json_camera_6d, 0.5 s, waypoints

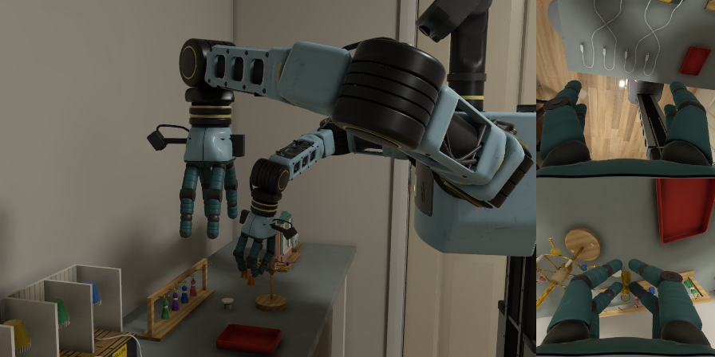R -37 204 1241, -19 95 24, -53 11 -84, 7, tips 19 -12 131, 19 11 131, -19 12 131, -19 -12 132. L -83 58 782, -1 99 13, 14 -13 98, 112, tips 19 66 131, 19 -66 131, -19 -66 131, -19 66 131. Base. Camera 1290, 1 -99 -13
{"right": {"position": [-0.037, 0.204, 1.241], "rotation": [0.824, 0.288, -0.488, -0.533, 0.105, -0.839], "gripper": 0.007, "thumb": [0.019, -0.012, 0.131], "index": [0.019, 0.011, 0.131], "middle": [-0.019, 0.012, 0.131], "ring": [-0.019, -0.012, 0.132]}, "left": {"position": [-0.083, 0.058, 0.782], "rotation": [-0.991, -0.025, 0.135, 0.137, -0.127, 0.982], "gripper": 0.112, "thumb": [0.019, 0.066, 0.131], "index": [0.019, -0.066, 0.131], "middle": [-0.019, -0.066, 0.131], "ring": [-0.019, 0.066, 0.131]}, "base": [0.000, 0.000, 0.000]}

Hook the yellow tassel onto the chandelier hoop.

{"right": {"position": [0.070, 0.230, 1.253], "rotation": [0.697, 0.301, -0.651, -0.700, 0.090, -0.708], "gripper": 0.007, "thumb": [0.019, -0.012, 0.131], "index": [0.019, 0.011, 0.131], "middle": [-0.019, 0.010, 0.131], "ring": [-0.019, -0.010, 0.131]}, "left": {"position": [-0.083, 0.058, 0.782], "rotation": [-0.991, -0.027, 0.134, 0.137, -0.127, 0.982], "gripper": 0.112, "thumb": [0.019, 0.066, 0.131], "index": [0.019, -0.066, 0.131], "middle": [-0.019, -0.066, 0.131], "ring": [-0.019, 0.066, 0.131]}, "base": [0.000, 0.000, 0.000]}
